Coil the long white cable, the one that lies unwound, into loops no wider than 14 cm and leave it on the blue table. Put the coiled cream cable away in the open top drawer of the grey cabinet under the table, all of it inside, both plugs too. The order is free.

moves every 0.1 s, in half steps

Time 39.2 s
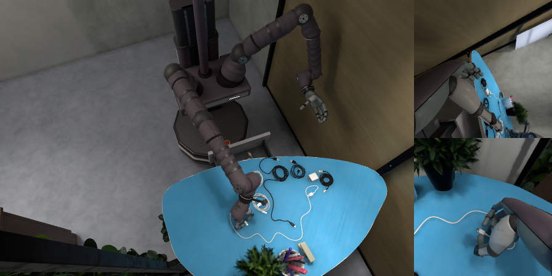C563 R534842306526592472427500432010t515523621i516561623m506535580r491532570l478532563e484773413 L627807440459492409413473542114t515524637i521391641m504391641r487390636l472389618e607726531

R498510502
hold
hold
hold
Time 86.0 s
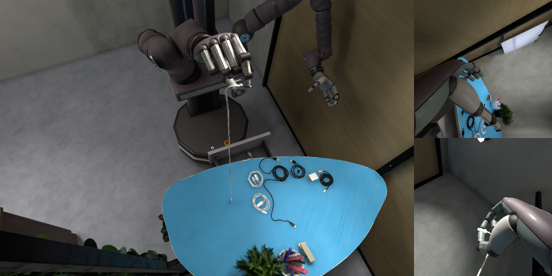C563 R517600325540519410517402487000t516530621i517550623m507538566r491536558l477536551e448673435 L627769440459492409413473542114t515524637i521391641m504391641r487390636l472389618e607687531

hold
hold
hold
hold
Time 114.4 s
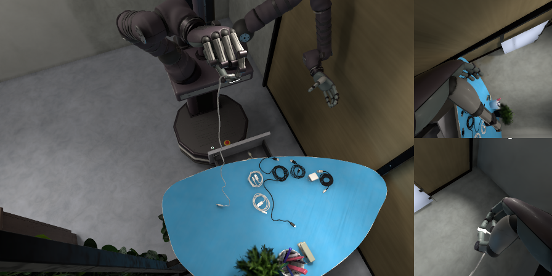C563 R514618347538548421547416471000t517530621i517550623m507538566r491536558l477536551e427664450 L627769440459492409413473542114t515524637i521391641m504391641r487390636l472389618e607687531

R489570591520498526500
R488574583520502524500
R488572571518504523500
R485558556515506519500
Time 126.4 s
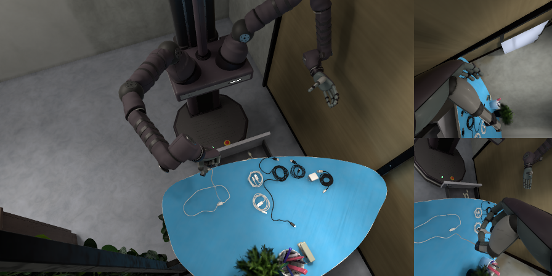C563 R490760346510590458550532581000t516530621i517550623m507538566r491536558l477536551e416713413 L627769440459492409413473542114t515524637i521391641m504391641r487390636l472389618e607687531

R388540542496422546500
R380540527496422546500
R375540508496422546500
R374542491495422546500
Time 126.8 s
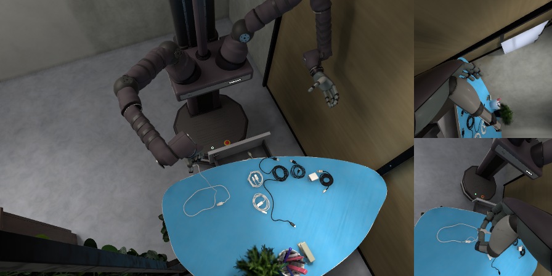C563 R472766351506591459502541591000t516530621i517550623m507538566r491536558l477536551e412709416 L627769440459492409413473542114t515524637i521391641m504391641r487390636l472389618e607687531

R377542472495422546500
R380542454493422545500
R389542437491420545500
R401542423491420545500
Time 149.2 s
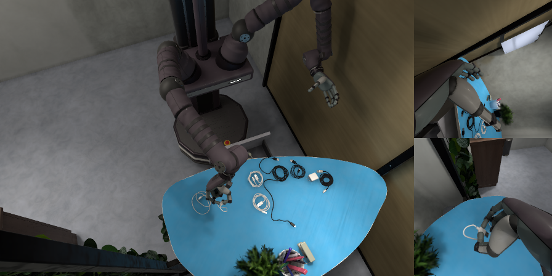C563 R503780313523579443407536512003t517528622i517554623m507538566r491537558l477536552e458709410 L627769440459492409413473541114t515524637i521391641m504391641r487390636l472389618e607687531

R398542431497554467500
R389540449501556470500
R382540468505558470500
R378540490511558471500
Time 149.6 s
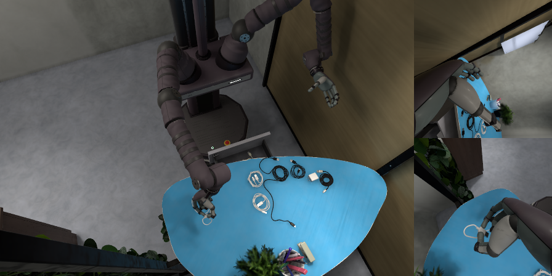C563 R486787303518575437423551539003t517528622i517554623m507538566r491537558l477536552e453720406 L627769440459492409413473542114t515524637i521391641m504391641r487390636l472389618e607687531

R377540508515560472500
R383540532518560475500
R391538549524562476500
R403538569530560477500
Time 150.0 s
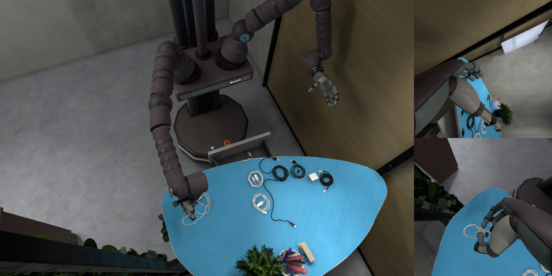C563 R467794307508579439449555566003t517528622i517554623m507538566r491537558l477536552e443724405 L627769440459492409413473542114t515524637i521391641m504391641r487390636l472389618e607687531

R417538586534560477500
R437540599536558480500
R456538608537558482500
R481538614537556484500
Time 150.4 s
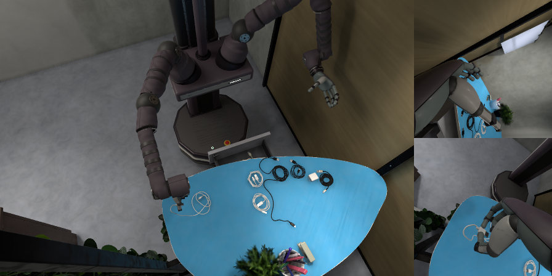C563 R455801322500589454481545587003t517528622i517554623m507538566r491537558l477536552e430724406 L627769440459492409413473542114t515524637i521391641m504391641r487390636l472389618e607687531

R505540616537556484500
R532540613533554483500
R548538601529550484500
R543526572520536487500
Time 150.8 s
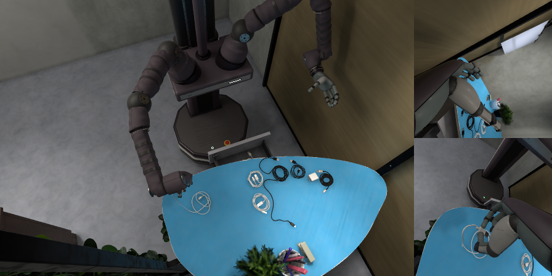C563 R458808340497596471512529595003t517528622i517554623m507538566r491537558l477536552e421724408 L627769440459492409413473542114t515524637i521391641m504391641r487390636l472389618e607687531

R528514541
hold
R503502507502502498500
hold
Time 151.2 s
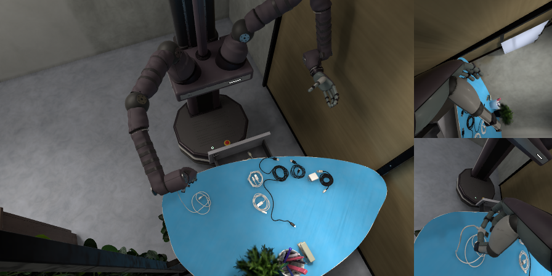C563 R462810345498597476521524595003t517528622i517554623m507538566r491537558l477536552e419725408 L627769439459492409413473542114t515524637i521391641m504391641r487390636l472389618e607687531

hold
R500498502
hold
hold
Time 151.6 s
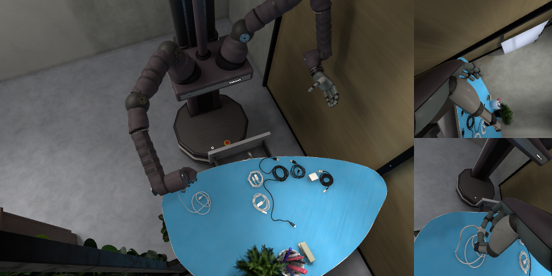C563 R462810346498597476521523595003t517528622i517554623m507538566r491537558l477536552e419726408 L627769439459492409413473542114t515524637i521391641m504391641r487390636l472389618e607687531

hold
R534512518503520494500
R569526534504538488500
R600540533503558484500
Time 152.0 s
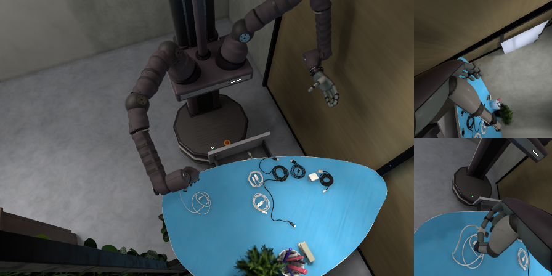C563 R466811348498597478529522593003t517528622i517554623m507538566r491537558l477536552e419726408 L627769440459492409413473542114t515524637i521391641m504391641r487390636l472389618e607687531

R611544518499568482500
R608546493493576481500e497546495
R600546470489582480500e494550497
R585542449487586480500e496548497
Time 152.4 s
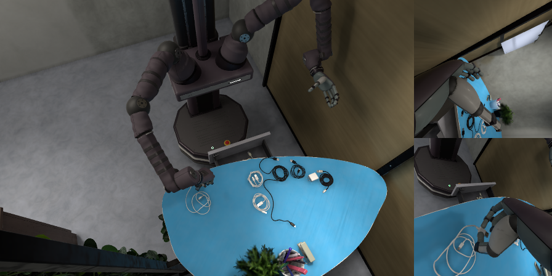C563 R483819348498597476565520573003t517528622i517554623m507538566r491537558l477536552e419732408 L627769440459492409413473542114t515524637i521391641m504391641r487390636l472389618e607687531

R565540436485588479500t501508497e492554499
R542540430485588479500e488552500
R522540427485588477500e483544503
R503538430486588475500
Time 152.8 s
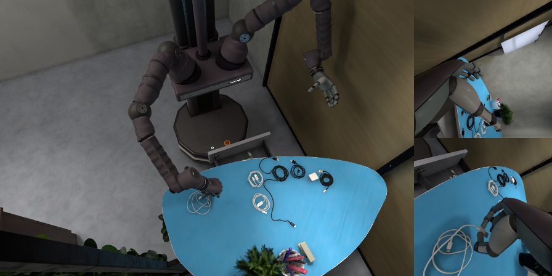C563 R492826337494596471593516533003t518528622i517554623m507538566r491537558l477536552e418740408 L627769439459492409413473542114t515524637i521391641m504391641r487390636l472389618e607687531

R490536436488588474500
R477536445491586470500
R469534454493586466500
R463534466496584461500
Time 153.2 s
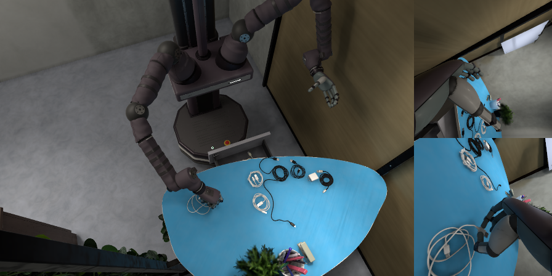C563 R490832327494595469599501485003t518528622i517554623m507538566r491537558l477536552e413743409 L627769440459492409413473542114t515524637i521391641m504391641r487390636l472389618e607687531

R463532476497582457500
R466530486498578453500
R470528495496574453500
R478524500495566455500e476512512
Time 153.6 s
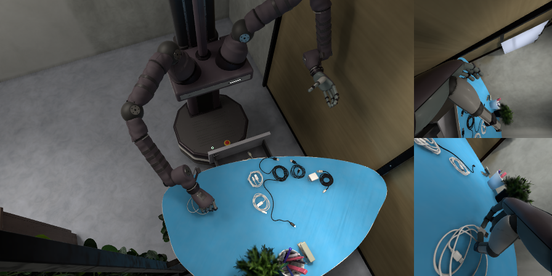C563 R485837324504595469580479444003t518528622i517554623m507538566r491537558l477536552e407745412 L627769440459492409413473542114t515524637i521391641m504391641r487390636l472389618e607687531

R483522505493558458500
R489514506491546466500t499509497i501489495
R491510507492536476500
R493506505494522487500
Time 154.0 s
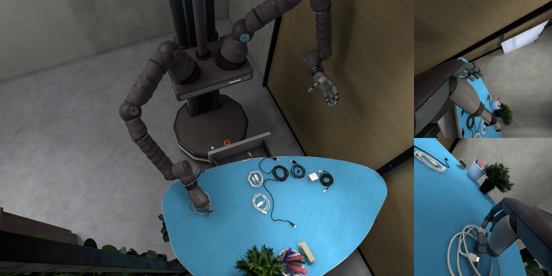C563 R484840324513592463555462426003t517528622i517553623m507538566r491537558l477536552e405747413 L627769439459492409413473542114t515524637i521391641m504391641r487390636l472389618e607687531

hold
hold
Rt500510496i502488494
hold
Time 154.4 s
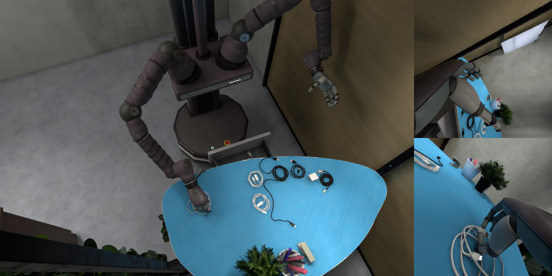C563 R483840325514591461551460424003t517528622i517553624m507538566r491537558l477536552e405747413 L627769439459492409413473542114t515524637i521391641m504391641r487390636l472389618e607687531

hold
R502494498501488508500
R505488497503472517500
R509478495505452531500
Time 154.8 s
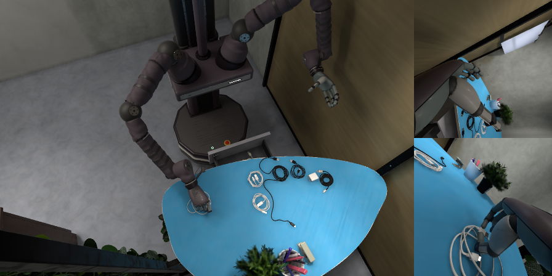C563 R484840324513592462556462426003t516528622i517553624m507538566r491537558l477536552e405747413 L627769439459492409413473542114t515524637i521391641m504391641r487390636l472389618e607687531

R511472496505436541500
R518464503502422547500
R522460514500414547500
R528456527497408542500
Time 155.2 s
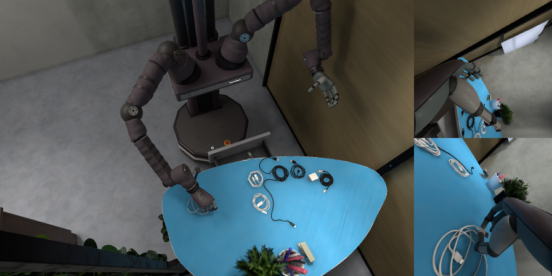C563 R487835325504594467587481454003t516528622i517553624m507538566r491537558l477536552e405749413 L627769439459492409413473542114t515524637i521391641m504391641r487390636l472389618e607687531

R530454539496404536500
R527454555495402532500
R522452566495400528500
R510452575496400526500
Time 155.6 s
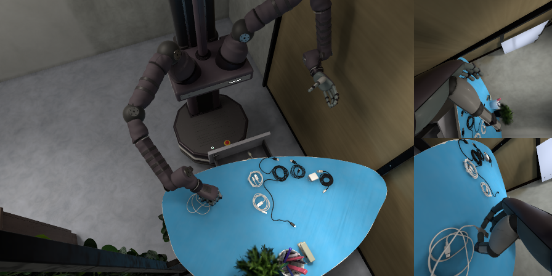C563 R491828332503594466600499506003t516528622i517553624m507538566r491537558l477536552e408751412 L627769439459492409413473542114t515524637i521391641m504391641r487390636l472389618e607687531

R495452578498400526500
R477452579500400526500
R461450579502398527500
R440450569501400529500
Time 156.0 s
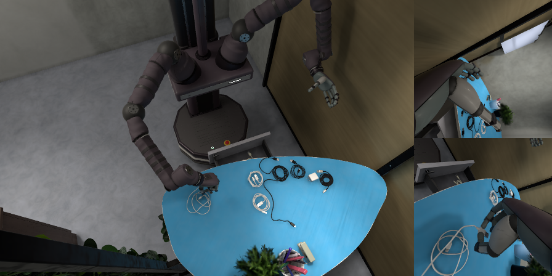C563 R489821344508594467580513558003t516528622i517553624m507538566r491537558l477536552e409745411 L627769439459492409413473542114t515524637i521391641m504391641r487390636l472389618e607687531

R422448556501400531500
R403446533500404535500
R393444507498410536500
R395442475494420536500
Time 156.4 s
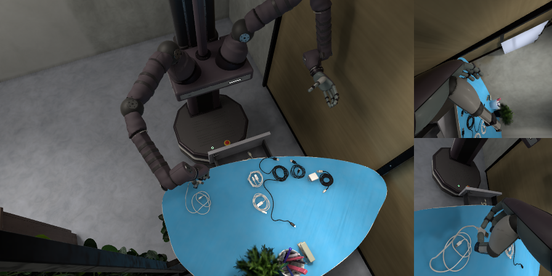C563 R476813350508595471536525590003t516528622i517553624m507538566r491537558l477536552e411736410 L627769440459492409413473542114t515524637i521391641m504391641r487390636l472389618e607687531

R399444447489430533500
R418446420481438529500
R435448402475444526500
R461450390468450523500
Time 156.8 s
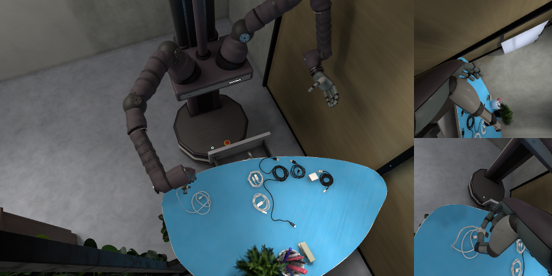C563 R461804339505593465496535593003t516528622i517553624m507538566r491537558l477536552e417728409 L627769439459492409413473542114t515524637i521391641m504391641r487390636l472389618e607687531

R487452384464454520500
R515454385461456518500
R539456389459458516500
R559456400458460511500
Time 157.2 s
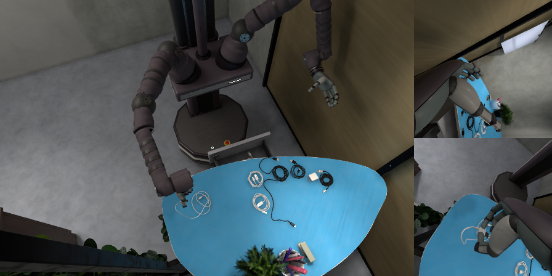C563 R462797320507586449470551581003t516528622i517553624m507538566r491537558l477536552e428726406 L627769439459492409413473541114t515524637i521391641m504391641r487390636l472389618e607687531

R575458413461464506500
R580460432465470500500
R579464450472476497500
R566470466478482496500
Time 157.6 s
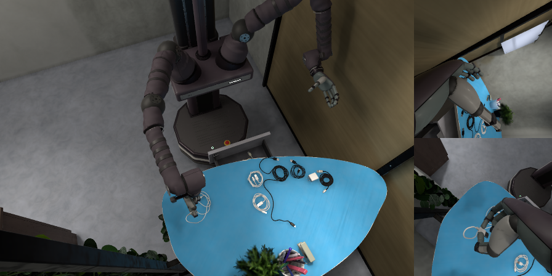C563 R474790307516575436455563563003t516528622i517553624m507538566r491537558l477536552e437725405 L627769439459492409413473542114t515524637i521391641m504391641r487390636l472389618e607687531

R548478478484488497500
R515492492494496499500
R483504505502506500500
R449516524510514500500
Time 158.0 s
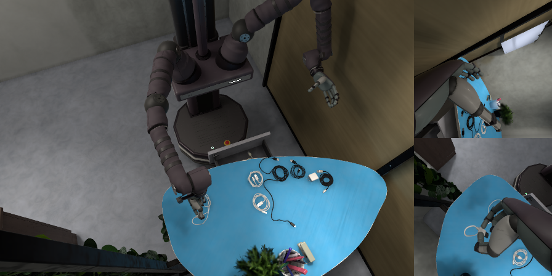C563 R479788305519572433454567558003t516528622i517553624m507538566r491537558l477536552e440725405 L627769440459492409413473542114t515524637i521391641m504391641r487390636l472389618e607687531

R430522541516520501500
R424526558523526498500
R428528571527532494500
R438530581530536491500
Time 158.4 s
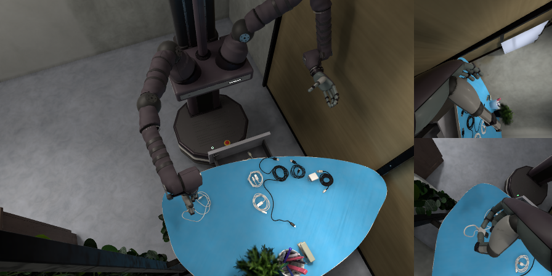C563 R468793313511578439463560571003t516528622i517553624m507538566r491537558l477536552e431724406 L627769440459492409413473542114t515524637i521391641m504391641r487390636l472389618e607687531

R451530589532538489500
R466528596532540489500
R480530600533540487500
R496530601533542485500
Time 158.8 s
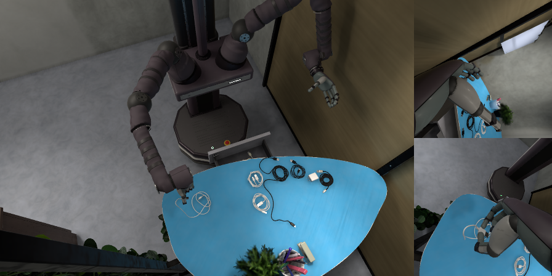C563 R461798328504587452483548586003t516528622i517553624m507538566r491537558l477536552e421724408 L627769440459492409413473542114t515524637i521391641m504391641r487390636l472389618e607687531

R510530601531542485500
R529532598529544483500
R542534592527546482500
R557536582526550480500
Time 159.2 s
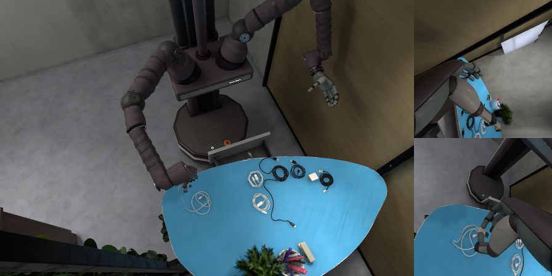C563 R465804344502594465509534593003t516528622i517553624m507538566r491537558l477536552e414727410 L627769440459492409413473542114t515524637i521391641m504391641r487390636l472389618e607687531

R569538572522554477500
R580540554516562474500
R588540533512566474500
R584540510508566477500
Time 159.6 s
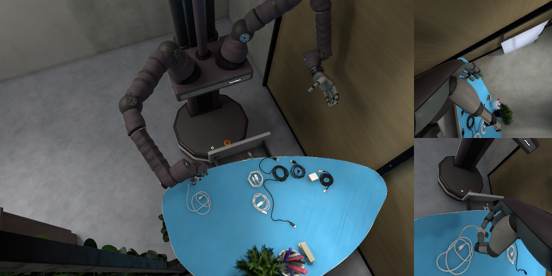C563 R477811354504596474543522588003t516528622i517553624m507538566r491537558l477536552e410733411 L627769440459492409413473542114t515524637i521391641m504391641r487390636l472389618e607687531

R574536492504562478500
R556530483501552482500
R538522480498540488500
R521512485497526491500
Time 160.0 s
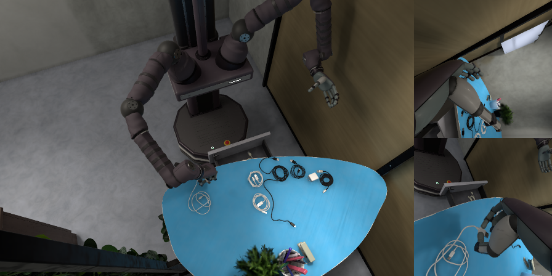C563 R487816352506596474569515571003t516528622i517553624m507538566r491537558l477536552e410739411 L627769439459492409413473542114t515524637i521391641m504391641r487390636l472389618e607687531

hold
hold
hold
hold
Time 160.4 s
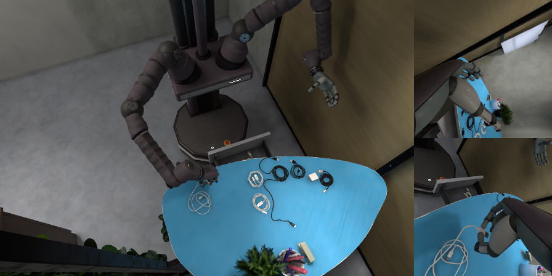C563 R489817351506596473574514566003t516528622i517553624m507538566r491537558l477536552e409740411 L627769440459492409413473542114t515524637i521391641m504391641r487390636l472389618e607687531

R515508505503514494500
R532518505506530489500
R548530502509548485500
R552536490507560481500
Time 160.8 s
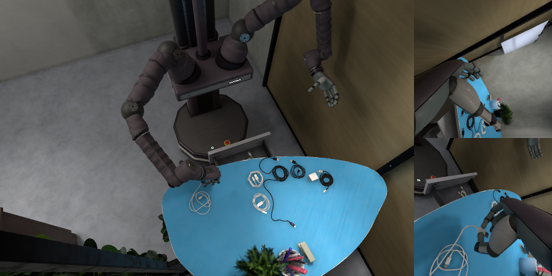C563 R493820352507596474582509556003t516528622i517553624m507538566r491537558l477536552e409742411 L627769440459492409413473542114t515524637i521391641m504391641r487390636l472389618e607687531

R543538473507568481500
R528536456505572483500
R508532438503576484500
R491530432503576484500
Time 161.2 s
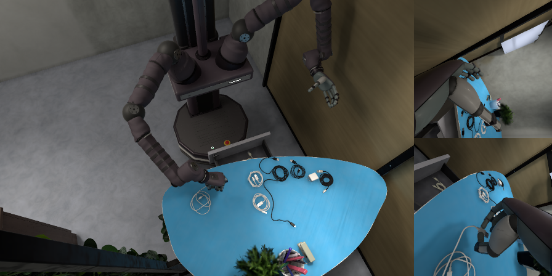C563 R499826346506597475598500521003t516528622i517553624m507538566r491537558l477536552e409746411 L627769439459492409413473542114t515524637i521391641m504391641r487390636l472389618e607687531

R475528427503576484500
R465528427503574484500
R457530430505574485500
R452532435505574483500
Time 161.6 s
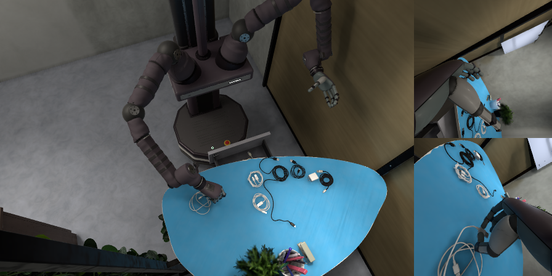C563 R494831334503597476597491479003t516528622i517553624m507538566r491537558l477536552e408748412 L627769440459492409413473542114t515524637i521391641m504391641r487390636l472389618e607687531

R448534445507574481500
R447534455509572479500
R445534467509570479500
R447532477511566480500
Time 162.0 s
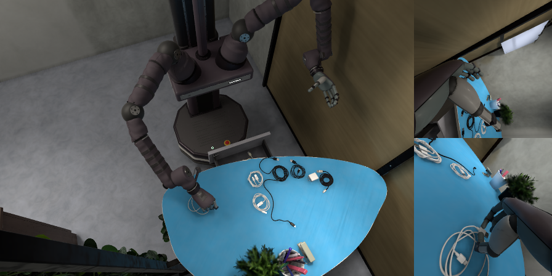C563 R486837326505598480580484442002t516528622i517553624m507538566r491537558l477536552e408746412 L627769440459492409413473542114t515524637i521391641m504391641r487390636l472389618e607687531

R454526486509556483500
R463520492507544485500
R476510496504528490500
hold
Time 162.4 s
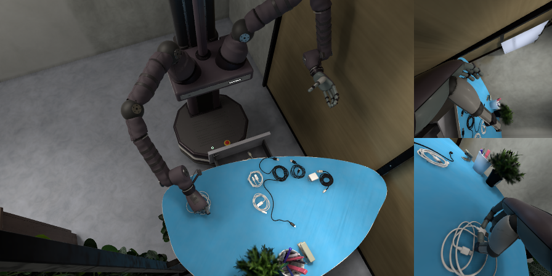C563 R480841324509598483560481422002t516528622i517553624m507538566r491537558l477536552e409741411 L627769440459492409413473542114t515524637i521391641m504391641r487390636l472389618e607687531

hold
hold
hold
R498504502
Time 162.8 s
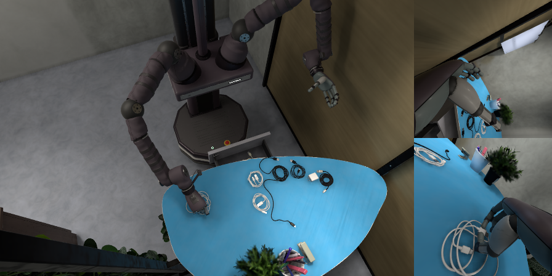C563 R480841324509598483558481421002t516528622i517553624m507538566r491537558l477536552e410740411 L627769439459492409413473542114t515524637i521391641m504391641r487390636l472389618e607687531

R500506502t501510496
R500506502t500506497i501493495m500499503r500498503l501498502
Rt500499499i500502498m499499507r500496508l501497507
Rt499493502i499508499m500497510r500498508l500498506
